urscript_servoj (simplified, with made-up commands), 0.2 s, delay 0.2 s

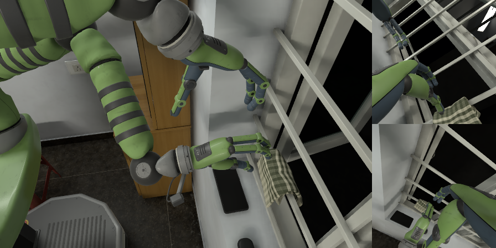R joints -27 23 -8 78 -32 52 28, 695 -134 1280, 0 0 -100, 100 0 0, 118, tips 15 -28 141, 23 110 144, 6 110 144. L joints -17 67 27 86 18 -80 -53, 802 -152 1099, 88 0 -47, -47 1 -88, 51, tips 15 -8 146, 23 -74 144, 6 -74 144. Torso joints 506. Camera 606 -461 1620, 8 65 -76, 99 -15 -3
right: servoj([-0.4781, 0.4060, -0.1435, 1.3625, -0.5585, 0.9094, 0.4861])
right: rq_move(0)
right: set_thumb([0.015, -0.028, 0.141])
right: set_index([0.023, 0.110, 0.144])
right: set_middle([0.006, 0.110, 0.144])
left: servoj([-0.2928, 1.1646, 0.4642, 1.5079, 0.3191, -1.3944, -0.9242])
left: rq_move(145)
left: set_thumb([0.015, -0.008, 0.146])
left: set_index([0.023, -0.074, 0.144])
left: set_middle([0.006, -0.074, 0.144])
set_torso([0.506])

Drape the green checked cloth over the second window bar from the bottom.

right: servoj([-0.4780, 0.4063, -0.1433, 1.3613, -0.5583, 0.9102, 0.4856])
left: servoj([-0.2966, 1.1337, 0.4896, 1.6968, 0.3358, -1.5580, -0.8970])
left: rq_move(130)
left: set_thumb([0.015, -0.004, 0.146])
left: set_index([0.023, -0.077, 0.144])
left: set_middle([0.006, -0.077, 0.144])
